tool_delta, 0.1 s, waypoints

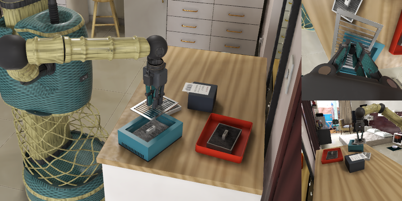R 21 810 1229, 0 100 1, 75 1 -66, 17. Camera 943, 0 55 84, 100 -1 0

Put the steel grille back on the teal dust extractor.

R442536507499499500483
